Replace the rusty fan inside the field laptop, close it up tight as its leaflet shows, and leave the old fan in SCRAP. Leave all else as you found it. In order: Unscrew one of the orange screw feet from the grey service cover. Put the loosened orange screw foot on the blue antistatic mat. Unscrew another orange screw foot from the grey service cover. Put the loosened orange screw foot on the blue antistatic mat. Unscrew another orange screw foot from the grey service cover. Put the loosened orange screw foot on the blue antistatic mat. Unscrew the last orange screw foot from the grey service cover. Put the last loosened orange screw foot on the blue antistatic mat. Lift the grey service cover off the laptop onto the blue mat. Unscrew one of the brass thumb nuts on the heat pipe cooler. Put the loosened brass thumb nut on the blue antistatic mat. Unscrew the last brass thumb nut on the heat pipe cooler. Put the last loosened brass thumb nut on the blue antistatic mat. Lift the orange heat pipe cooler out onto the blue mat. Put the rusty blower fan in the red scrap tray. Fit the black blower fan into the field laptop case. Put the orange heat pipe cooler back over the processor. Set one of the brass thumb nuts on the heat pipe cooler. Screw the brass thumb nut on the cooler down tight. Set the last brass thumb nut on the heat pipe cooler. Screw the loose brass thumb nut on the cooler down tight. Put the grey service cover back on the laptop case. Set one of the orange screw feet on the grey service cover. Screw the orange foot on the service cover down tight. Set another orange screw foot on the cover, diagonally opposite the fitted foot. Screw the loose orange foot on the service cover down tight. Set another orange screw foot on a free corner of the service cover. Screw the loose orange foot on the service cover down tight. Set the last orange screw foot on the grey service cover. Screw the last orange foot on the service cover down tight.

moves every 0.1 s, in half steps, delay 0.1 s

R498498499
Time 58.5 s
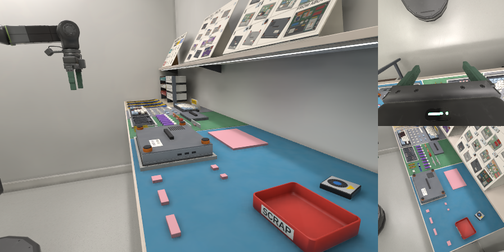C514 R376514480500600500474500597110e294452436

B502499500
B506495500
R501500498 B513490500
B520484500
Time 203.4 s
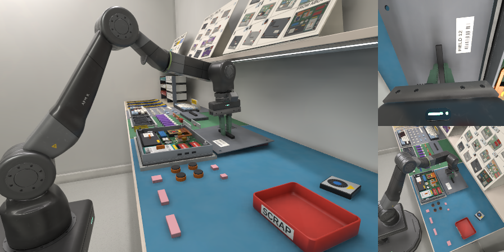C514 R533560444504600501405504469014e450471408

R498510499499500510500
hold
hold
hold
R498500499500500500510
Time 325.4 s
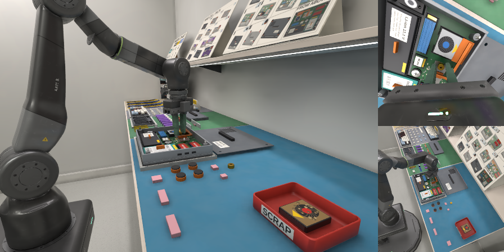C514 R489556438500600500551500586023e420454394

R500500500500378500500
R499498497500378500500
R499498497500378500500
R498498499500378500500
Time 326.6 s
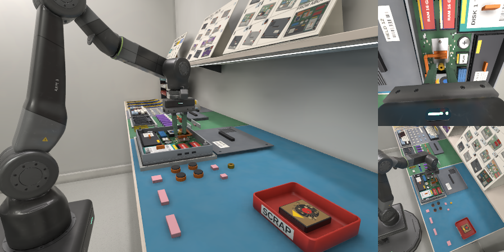C514 R489556438500600500417500445023e420454394

R499498497500378500500
R499498497500378500500
R498498499500378500500
R498500499500378500500
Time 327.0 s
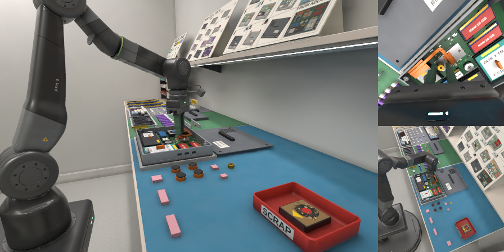C514 R489556438500600500491500400023e420454394

R500498500502386501500
R501498498502428501500
R499498497500474500500
hold
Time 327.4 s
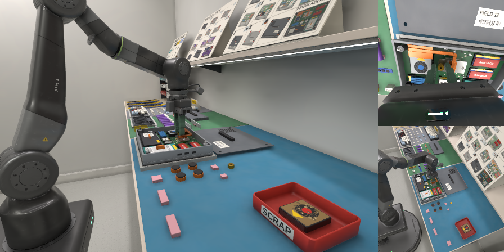C514 R489556438500600500553500415023e420454394

R498500499
hold
hold
R498498499501506498489
R498498499501518498500
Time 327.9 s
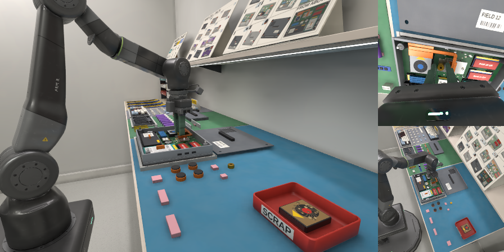C514 R489556438500600500553500415023e420454394

R501498498500558500500
R501500498500598500500
R501500498500618500500
R501500498500622500500
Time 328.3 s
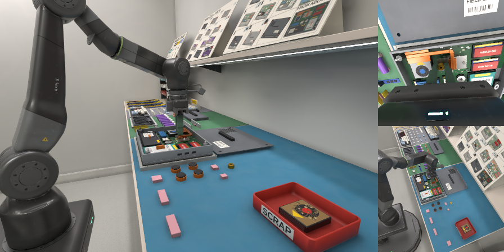C514 R489556438500600500505500400017e420454394

R501500498500622500500
R501500498501622498500
R501500498500622500500
R501500498500622500500
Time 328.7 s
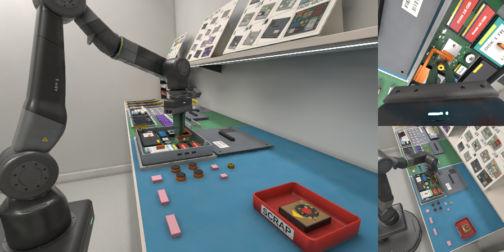C514 R489556438500600500425500433017e420454394

R501500498500622500500
R501500498500622500500
R501500498500622500500
R501500498498622499500
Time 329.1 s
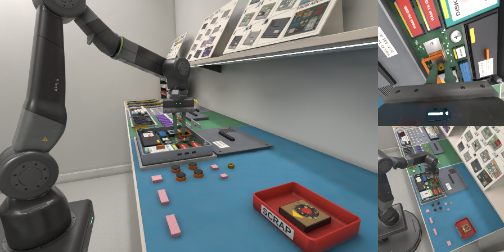C514 R489556438500600501401500517017e420454394

R501500498498622499500
R501500498500622500500
R501500498500622500500
R501500498500622500500
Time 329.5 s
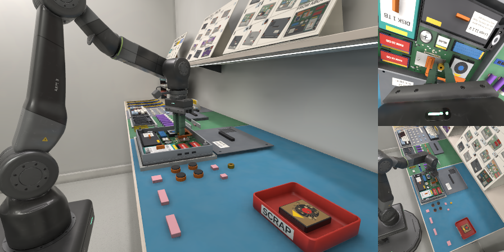C514 R489556438500600500452500587017e420454394

R501500498501622498500
R501500498501622498500
R501500498500622500500
R501500498500622500500
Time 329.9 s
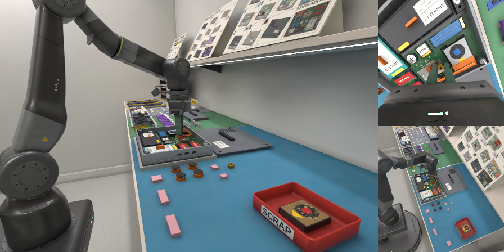C514 R489556438500600500538500593017e420454394

R501500498500622500500
R501500498500622500500
R500500500500622500500
R500500500500622500500
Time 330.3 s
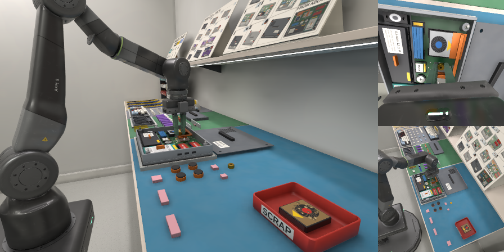C514 R489556438500600500596500528017e420454394

R500500500500622500500
R501500498500614500500
R501500498500572500500
R501500498498528499500
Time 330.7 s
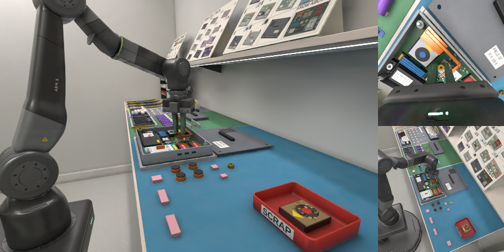C514 R489556438500600500585501448017e420454394

hold
hold
R500500500501492498510
R500500500501480498506
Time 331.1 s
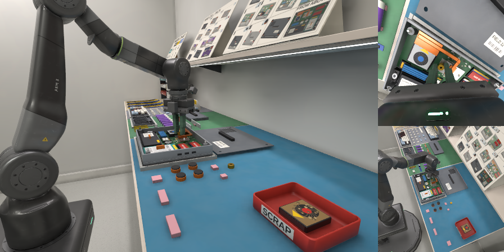C514 R489556438500600500583500444017e420454394

R501500498501440498500
R501500498500400500500
R501500498500382500500
R500500500500378500500
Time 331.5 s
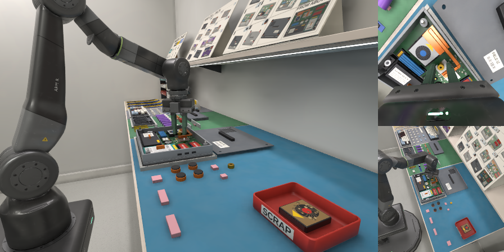C514 R489556438500600500600500492023e420454394

R498498499500378500500
R498498499500378500500
R498498499500378500500
R498498499500378500500
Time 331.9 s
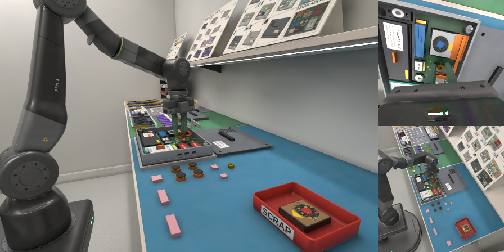C514 R489556438500600500569500573023e420454394

R499498497500378500500
R501498498500378500500
R501500498500378500500
R498500499500378500500
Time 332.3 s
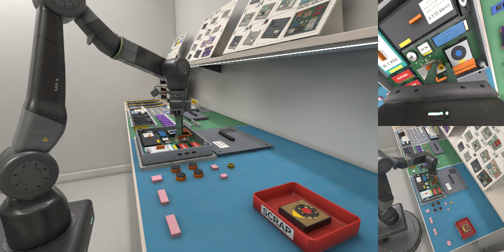C514 R489556438500600500486500599023e420454394

R498500499500378500500
R498498499500378500500
R501498498500378500500
R501498498500378500500
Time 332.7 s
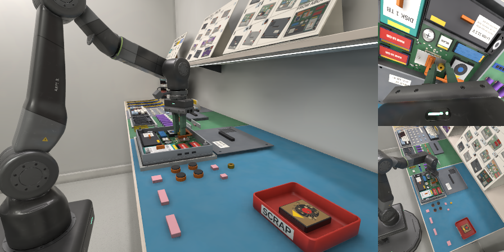C514 R489556438500600500414500551023e420454394

R498500499500378500500
R498500499500378500500
R498498499500378500500
R499498497500378500500
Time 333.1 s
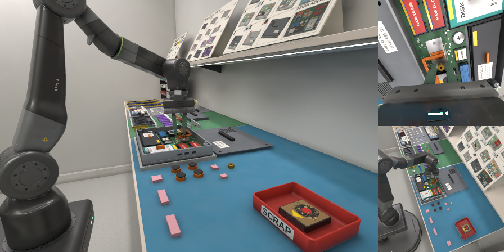C514 R489556438500600500407500464023e420454394

R499498497501378498500
R499498497501378498500
R500498500500378500500
R500500500500378500500
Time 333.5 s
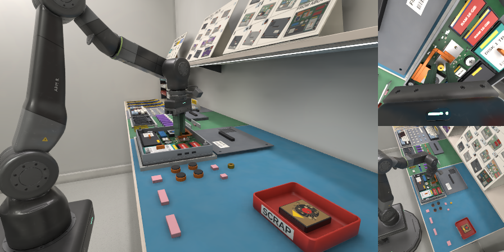C514 R489556438500600500470500405023e420454394

R500500500500380500500
R499498497500388500500
R499498497500428500500
R499500497500472500500
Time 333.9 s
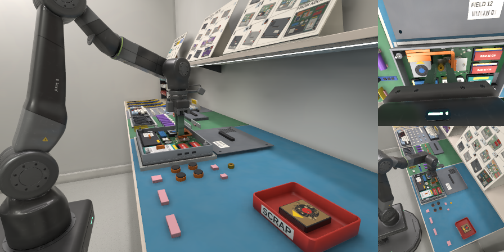C514 R489556438500600500549500413023e420454394

R498500499
hold
hold
hold
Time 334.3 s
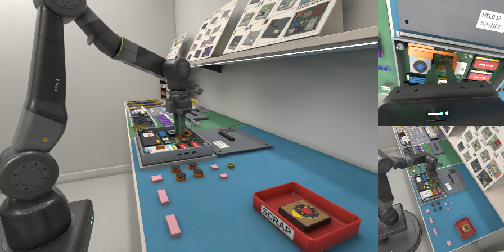C514 R489556438500600500554500416023e420454394

R499498497500506500489
R499498497501520498500
R500498500501558498500
R500498500500598500500
R500500500502618501500
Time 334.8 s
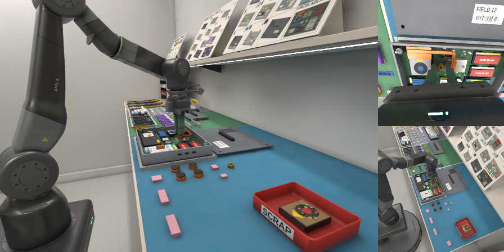C514 R489556438500600500527500404017e420454394

R499500497500622500500
R498500499500622500500
R498500499500622500500
R498500499500622500500
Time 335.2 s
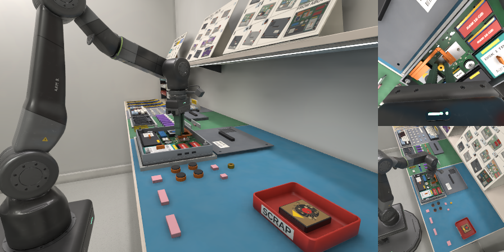C514 R489556438500600500442500419017e420454394

R500500500500622500500
R500500500500622500500
R500500500500622500500
R500500500500622500500
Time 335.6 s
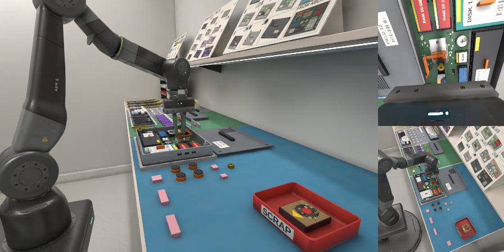C514 R489556438500600500400500495017e420454394

R500498500501622498500
R500498500501622498500
R500498500503622499500
R500498500502622501500
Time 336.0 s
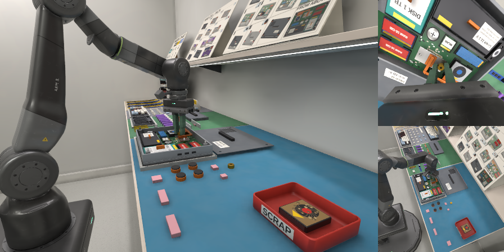C514 R489556438500600500433500574017e420454394

R500498500502622501500
R500498500500622500500
R501498498501622498500
R501498498501622498500
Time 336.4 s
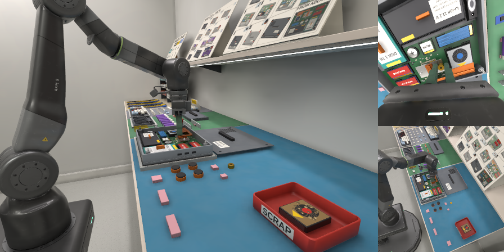C514 R489556438500600500516500599017e420454394

R501498498500622500500
R501498498500622500500
R501498498500622500500
R501498498501622498500
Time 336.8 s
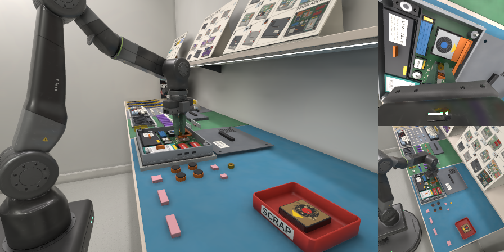C514 R489556438500600500587500549017e420454394

R501498498501622498500
R501498498500622500500
R501498498500614500500
R501498498500572500500
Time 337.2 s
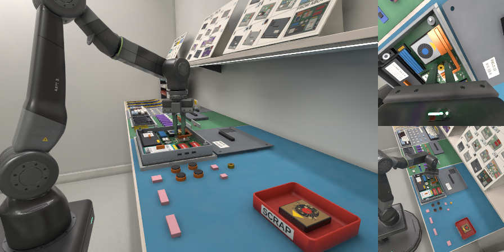C514 R489556438500600500593500463017e420454394

R499498497501528498500
hold
hold
R499498497500492500510
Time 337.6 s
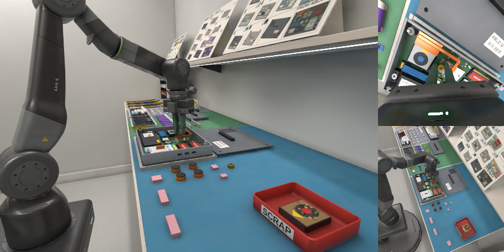C514 R489556438500600501582500443017e420454394

R499498497500480500506
R499498497500442500500
R501498498498402499500
R501498498498382499500
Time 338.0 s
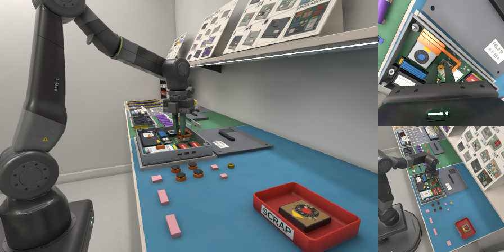C514 R489556438500600501595500470021e420454394

R498498499500378500500
R498498499500378500500
R498498499500378500500
R498500499500378500500
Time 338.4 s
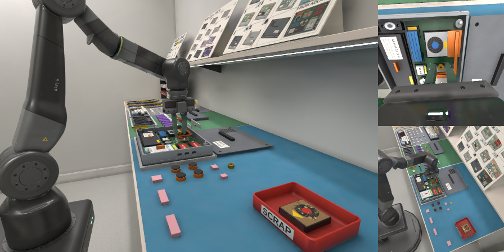C514 R489556438501600500583499556023e420454394

R499500497500378500500
R501498498500378500500
R500498500500378500500
R498498499500378500500
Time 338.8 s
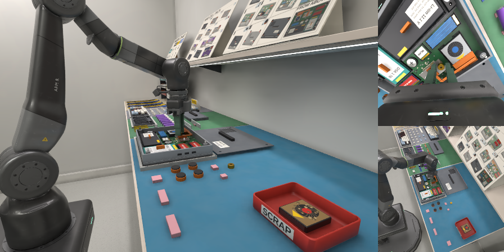C514 R489556438500600500509499600023e420454394

R498498499498378499500
R499498497498378499500
R499500497500378500500
R499500497500378500500
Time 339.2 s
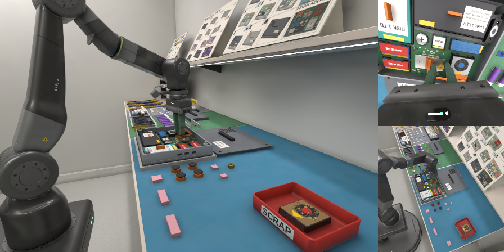C514 R489556438500600500427500569023e420454394

R500498500500378500500
R500498500500378500500
R498498499500378500500
R499500497500378500500
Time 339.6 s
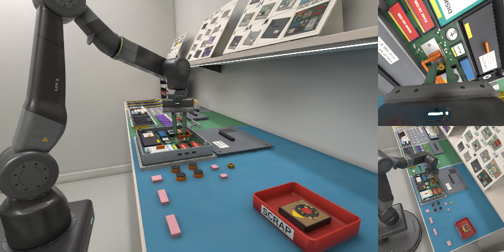C514 R489556438500600500401500486023e420454394

R499500497500378500500
R499498497500378500500
R498498499500378500500
R500498500501378498500
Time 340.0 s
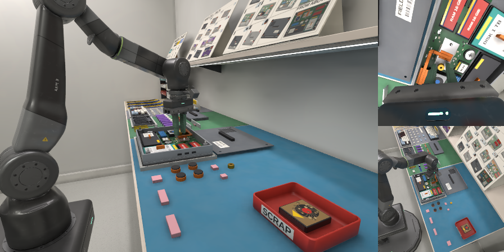C514 R489556438500600500449500414023e420454394

R500500500501378498500
R498498499500378500500
R498498499500386500500
R499498497500428500500
